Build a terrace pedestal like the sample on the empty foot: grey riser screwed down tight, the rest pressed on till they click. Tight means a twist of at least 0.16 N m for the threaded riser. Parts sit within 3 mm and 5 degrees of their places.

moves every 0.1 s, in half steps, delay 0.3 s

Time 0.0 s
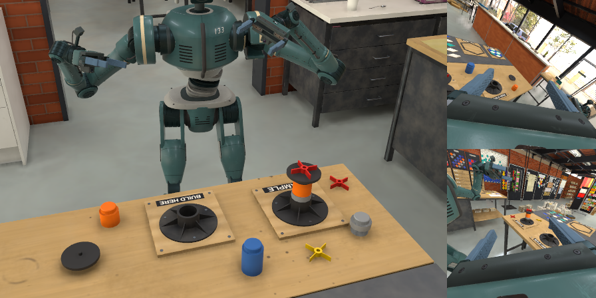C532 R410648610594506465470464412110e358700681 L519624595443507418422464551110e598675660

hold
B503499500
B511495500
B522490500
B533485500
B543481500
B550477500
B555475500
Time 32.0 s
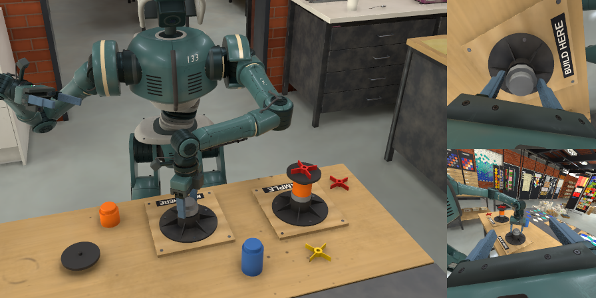C532 R390648539594506465470464412110e338700610 L471718510500600501525499597068e535661549

L500500500500378500500
L500500500500378500500
L500500500499378498500
L500500500499378498500
L500502500499376498500
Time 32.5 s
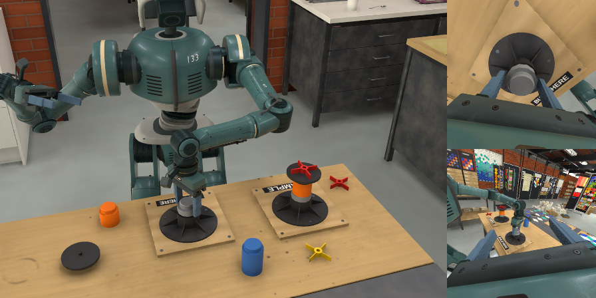C532 R390648539594506465470464412110e338700610 L471718510500600501424500565068e535663549

L500500500500380500500
L500500500500378500500e497522503
L500500500499378498500
L500500500499378498500
L500500500499392498488
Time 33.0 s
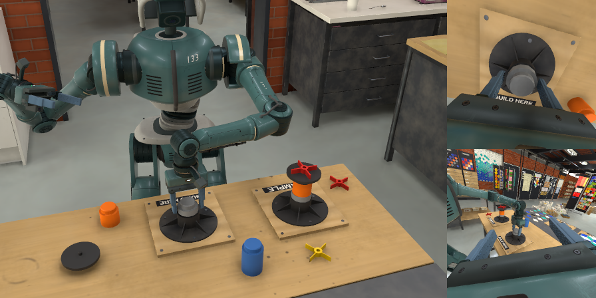C532 R390648539594506465470464412110e338700610 L471718510500600501408501460068e535666550

L501502502500476500500
L500500500500568500500
L501500502501614502500
L501500502501622502500
L501500502500622500496
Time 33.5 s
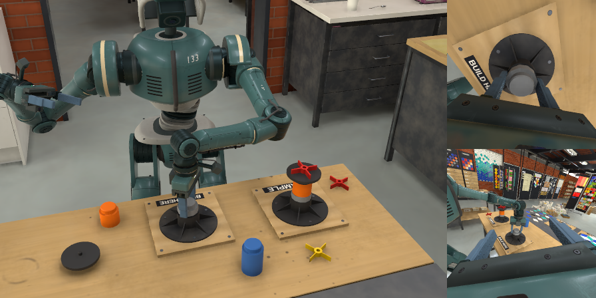C532 R390648539594506465470464412110e337700610 L471718510501600501468501405059e534670550

L501500502500622500500
L501500502500624500500
L501500502501624502500
L501500502501622502500
L501500502501622502500
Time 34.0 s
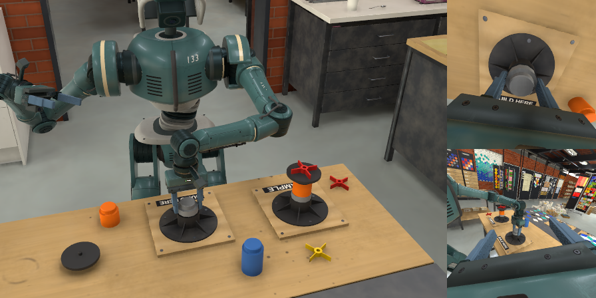C532 R390648539594506465470464412110e337700610 L471719510501600501402501483059e535667550

L501500502503620501500
L501500502503624501500
L501500502503622501500
L501500502503622501500
L501500502503622501500
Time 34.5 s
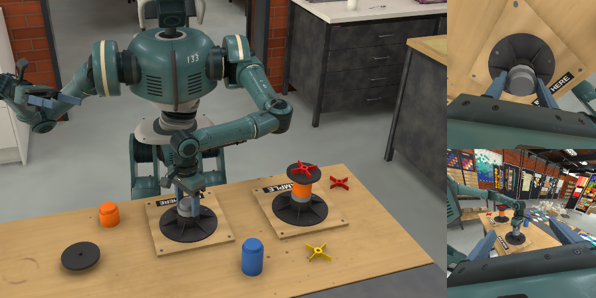C532 R390648539594506465470464412110e337700610 L471719510501600500442500581059e535664549

L501500502503622501500
L501502502502624499500
L501502502502622499500
L500502500502622499500
L500502500502622499500
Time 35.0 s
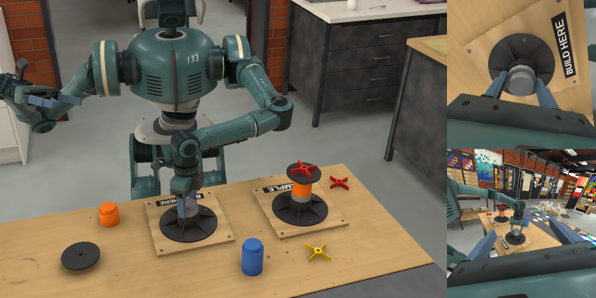C532 R390648539594506465470464412110e337700610 L471719510500600500548500588059e536661549

L500500500502624499500
L500500500502614499500
L500500500500576500500
L500500500500536500500
L500500500500512500494
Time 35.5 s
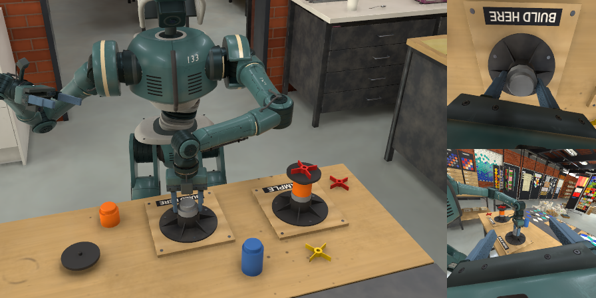C532 R390648539594506465470464412110e337700610 L471719510500600501600500498060e535660549

hold
hold
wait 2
L500500500500506500511
hold
hold
